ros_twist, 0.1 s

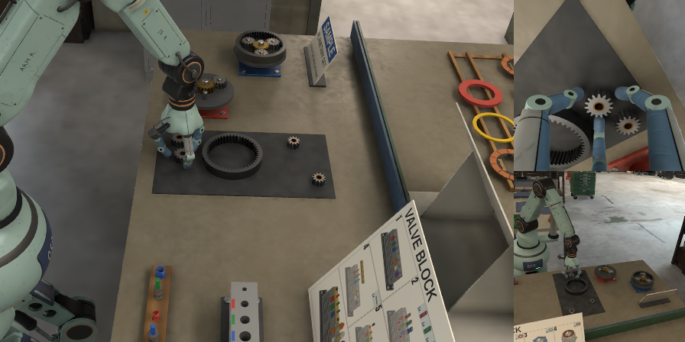R 372 182 879, 0 -1 -100, -19 98 -1, 53, tips 0 -34 146, 30 17 146, -30 17 146. Base. Camera 265 -963 1893, 18 71 -68, 98 -19 7

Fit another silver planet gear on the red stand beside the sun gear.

twist: {linear: {x: 0.000, y: 0.000, z: 0.000}, angular: {x: 0.00, y: 0.00, z: 0.00}}
gripper: {position: 0.053}
thumb: {thumb_x: 0.000, thumb_y: 0.000, thumb_z: 0.000}
index: {index_x: 0.000, index_y: 0.000, index_z: 0.000}
middle: {middle_x: 0.000, middle_y: 0.000, middle_z: 0.000}
cmd_vel: {linear: {x: 0.000, y: 0.000}, angular: {z: 0.00}}
